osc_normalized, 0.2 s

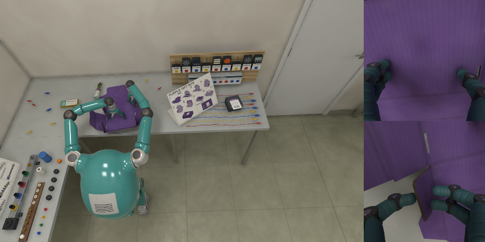R 666 -138 52, -1 0 -100, 0 100 0, 22, tips 0 -21 130, 12 20 130, -12 16 129. L 536 21 18, 1 0 -100, -1 100 0, 113, tips 0 65 146, 12 -66 147, -12 -64 147. Base. Camera -597 -571 1646, 55 2 -83, -2 -100 -4

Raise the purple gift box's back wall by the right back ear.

[0.004, 0.000, -0.018, 0.000, 0.000, 0.000, 0.62, 0.000, 0.000, 0.000, 0.000, 0.000, 0.000, 0.000, 0.006, 0.001, 0.000, 0.000, 0.000, 0.000, 0.000, 0.000, -0.80, 0.000, 0.000, 0.000, 0.000, -0.006, -0.005, 0.000, 0.000, 0.000, 0.000, 0.000, 0.000]
